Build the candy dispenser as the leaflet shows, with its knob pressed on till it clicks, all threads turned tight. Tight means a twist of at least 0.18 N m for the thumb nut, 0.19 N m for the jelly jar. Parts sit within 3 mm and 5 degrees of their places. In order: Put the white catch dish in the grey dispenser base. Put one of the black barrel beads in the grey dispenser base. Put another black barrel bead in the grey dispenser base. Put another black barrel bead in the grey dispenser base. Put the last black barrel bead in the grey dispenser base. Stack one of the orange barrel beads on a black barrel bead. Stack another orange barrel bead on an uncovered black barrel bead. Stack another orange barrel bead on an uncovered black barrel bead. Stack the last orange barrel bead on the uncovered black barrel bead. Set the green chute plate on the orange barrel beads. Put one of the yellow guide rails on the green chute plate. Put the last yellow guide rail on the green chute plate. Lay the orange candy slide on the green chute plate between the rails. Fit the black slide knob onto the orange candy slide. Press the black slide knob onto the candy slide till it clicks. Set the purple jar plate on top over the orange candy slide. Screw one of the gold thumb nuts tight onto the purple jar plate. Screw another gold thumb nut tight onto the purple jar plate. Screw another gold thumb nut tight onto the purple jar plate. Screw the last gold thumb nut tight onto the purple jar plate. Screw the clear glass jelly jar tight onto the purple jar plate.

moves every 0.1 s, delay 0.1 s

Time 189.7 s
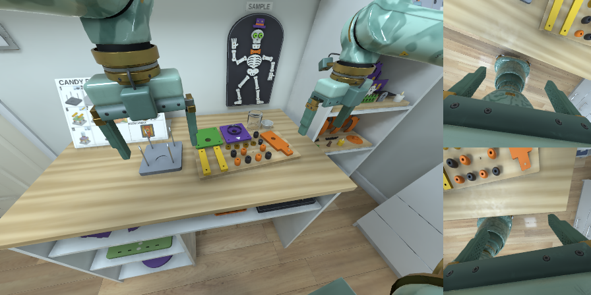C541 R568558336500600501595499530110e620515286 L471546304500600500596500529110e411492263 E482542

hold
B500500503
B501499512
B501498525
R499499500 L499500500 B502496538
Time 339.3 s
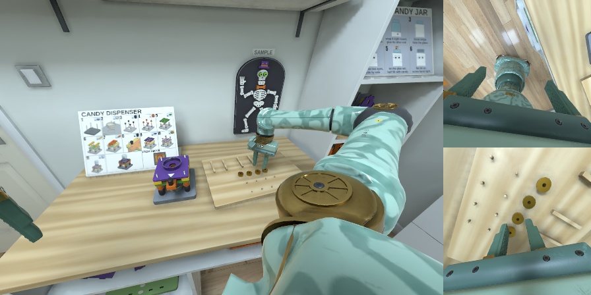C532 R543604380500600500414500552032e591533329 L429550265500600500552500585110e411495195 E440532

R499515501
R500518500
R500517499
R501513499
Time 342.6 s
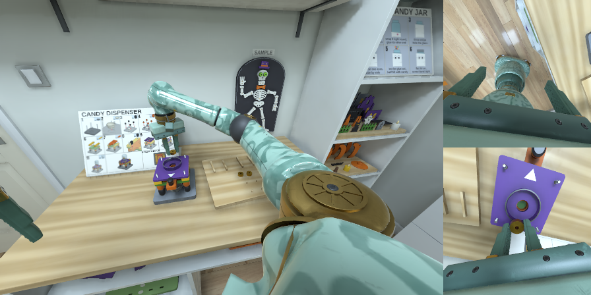C532 R450582376500600500422500437025e515549355 L429550265500600500552500585110e412496195 E440532

hold
hold
hold
R488500502501500500500
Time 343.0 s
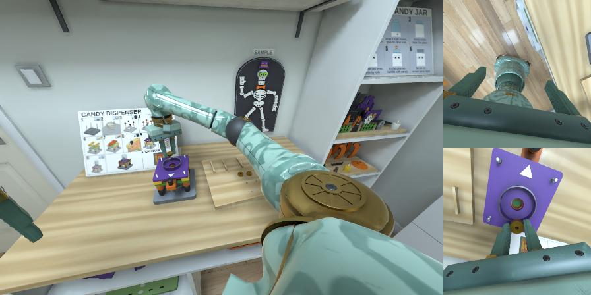C532 R449583376499600500423500436025e515549355 L429550265500600500552500585110e411496195 E440532

R476502503
R473505503501500499500
R479507503
R489507502501500500500
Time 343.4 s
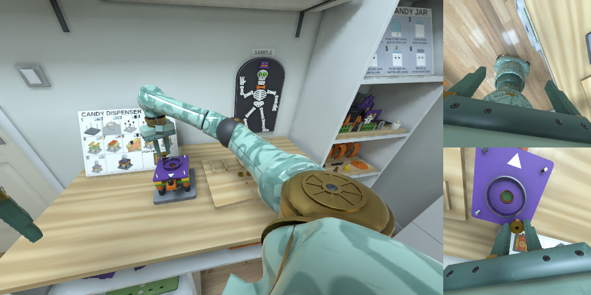C532 R440585378501600501423501436025e504549352 L429550265500600500552500585110e412495195 E440532

R496508500
R500509499
R500510499
R501506500
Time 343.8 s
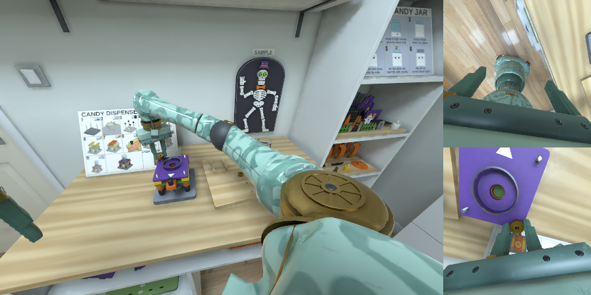C532 R438589378500600502423501436025e503552351 L429550265500600500552500585110e411496195 E440532

R501502500500504500500
R501502500500522500500
R501502500500543500500
R501502500500554500500
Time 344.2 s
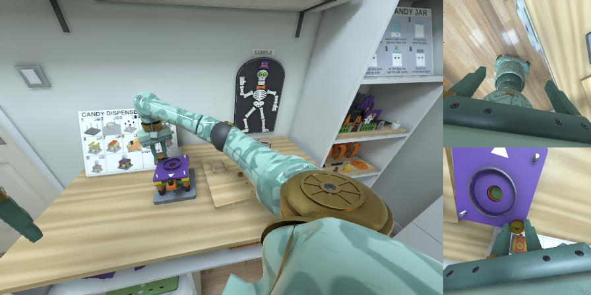C532 R438589378500600502412501452025e504551352 L429550265500600500552500585110e411496195 E440532

R501502500500557500500
R501502500500557500500
R501502500500558500500
R501502500500558500500
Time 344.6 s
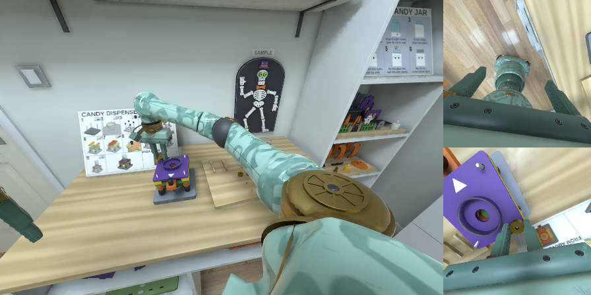C532 R438589378500600502404500530025e505547352 L429550265500600500552500585110e411496195 E440532

R501502501500558500500
R501502501500557500500
R501502501500557500500
R501502500500557500500
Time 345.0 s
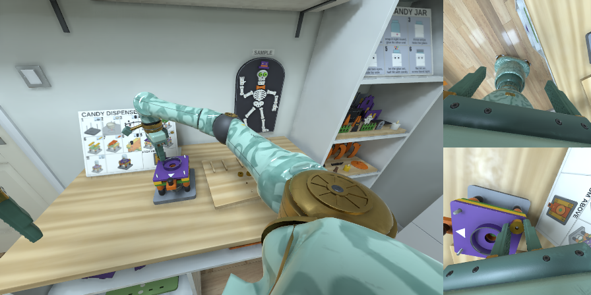C532 R439589378501600502456499590025e505544353 L429550265500600500552500585110e411496195 E440532

R501502500500557500500
R501502500500558500500
R501502500500558501500
R501502500500558501500
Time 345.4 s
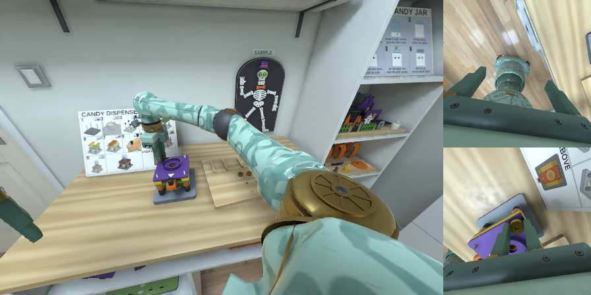C532 R439589378500600501543499590025e506541353 L429550265500600500552500585110e411496195 E440532

R501502500500558500500e502489500
R501502500499556500500
R501502500499557500500
R501502500499558500500
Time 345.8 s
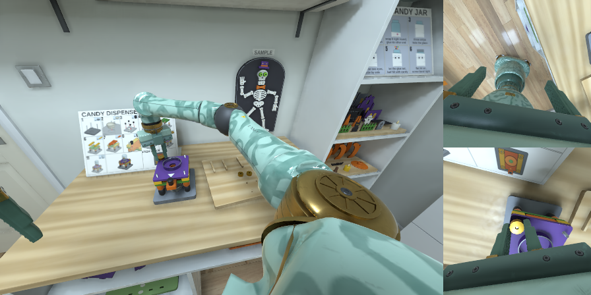C532 R439589378500600501591500541025e506537353 L429550265500600500552500585110e411495195 E440532

R501501500500557500500
R501501500500557500500
R501501500500557500500
R501501500500557500500
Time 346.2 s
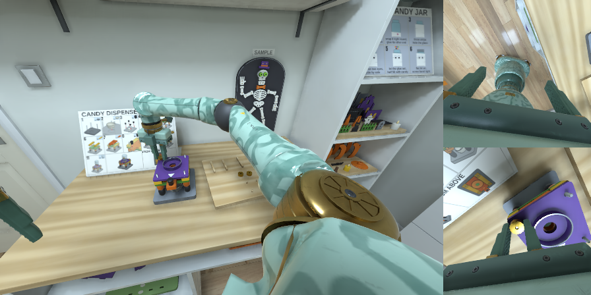C532 R438589377500600501593501462025e506534352 L429550265500600500552500585110e411495195 E440532

R501501500500553500500
R501501500500535500500
hold
R502501500500503500500
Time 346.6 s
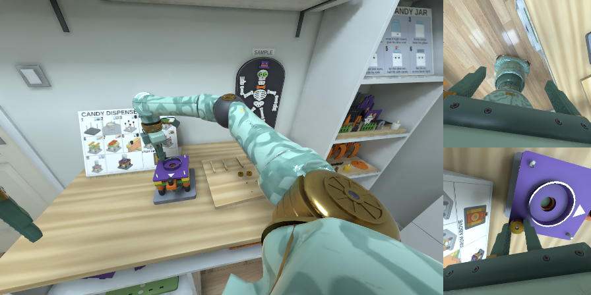C532 R438589377500600501555501416025e506532352 L429550265500600500552500585110e411495195 E440532

hold
R502501500500500500510
R502501500500497500507
R501501500500490500500
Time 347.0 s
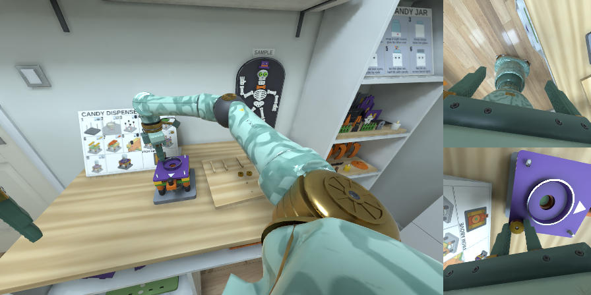C532 R439590377500600501554501416035e506532352 L429550265500600500552500585110e411495195 E440532

R501500500500472500500
R501499499500454500500
R501499500500444500500e501505501
R501499500500443500500
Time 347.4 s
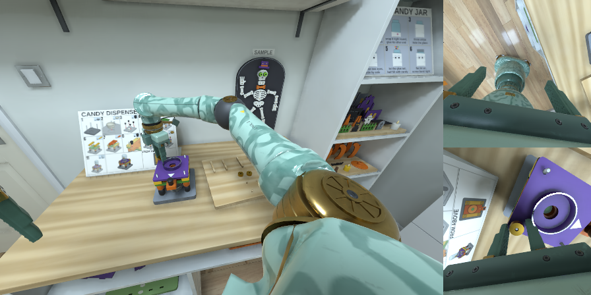C532 R439590378500600501591501459032e507534352 L429550265500600500552500585110e411495195 E440532

R500499500500442500500
R501499499500442500500
R501500500500442500500
R501500500500443500500
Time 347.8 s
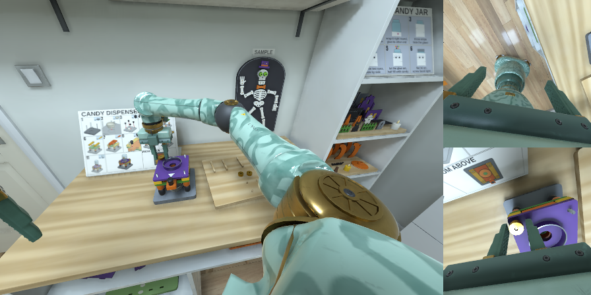C532 R439589378500600501592500540032e507538353 L429550265500600500552500585110e411495195 E440532

R500500500500443500500
R500500500501442500500
R500499500501441500500
R500499500500442500500
